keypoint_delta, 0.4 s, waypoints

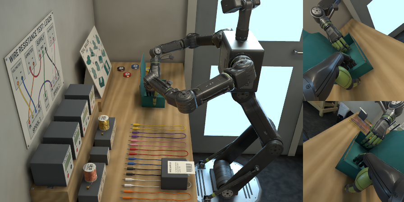R 35 1026 1835, 1 100 -1, -8 -1 -100, 84, tips 15 0 124, 22 99 125, 4 99 125, -13 93 122, -28 95 107. L 20 1006 1637, 0 100 2, -8 2 -100, 40, tips 15 -17 124, 23 -71 125, 5 -71 125, -13 -74 121, -28 -72 110. Base. Camera 1051, 0 53 85, 100 0 0

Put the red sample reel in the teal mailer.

R511420535501503489496498499t500501500i499495501m500495501r500500500l500500500 L523438458507516514506468595t500519500i498475500m499476500r500478500l501478497 B500500500
